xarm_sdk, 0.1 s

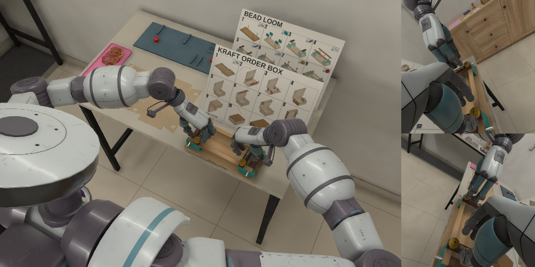R 559 -201 932, 1 -1 -100, 18 98 0, 30, tips 21 32 154, 34 83 155, 9 83 155. L 552 -7 925, 1 0 -100, -11 99 0, 30, tips 22 -33 153, 34 -83 155, 9 -83 155. Base. Camera -40 -398 2068, 45 28 -85, 47 -88 -5
right.set_servo_cartesian([558.9, -201.4, 932.4, -179.8, 0.5, 169.4])
right.set_gripper_position(218)
right.move_thumb(21.1, 32.3, 153.5)
right.move_index(33.8, 83.2, 154.8)
right.move_middle(9.2, 83.2, 154.9)
left.set_servo_cartesian([551.7, -7.0, 925.0, -179.8, 0.6, -173.5])
left.set_gripper_position(213)
left.move_thumb(21.5, -32.9, 153.3)
left.move_index(33.7, -82.7, 154.6)
left.move_middle(8.8, -83.5, 154.8)
base.move(0.0, 0.0, 0.0)

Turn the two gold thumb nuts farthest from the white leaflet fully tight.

right.set_servo_cartesian([538.8, -200.2, 924.4, -180.2, -0.1, 166.9])
right.set_gripper_position(215)
right.move_thumb(21.3, 32.3, 153.6)
right.move_index(33.8, 83.4, 154.8)
right.move_middle(9.3, 83.1, 154.9)
left.set_servo_cartesian([549.6, -6.6, 922.0, -179.9, 0.4, -173.3])
left.set_gripper_position(210)
left.move_thumb(22.0, -33.1, 153.2)
left.move_index(33.7, -82.9, 154.6)
left.move_middle(8.9, -84.3, 154.2)
base.move(0.2, 0.0, 0.0)
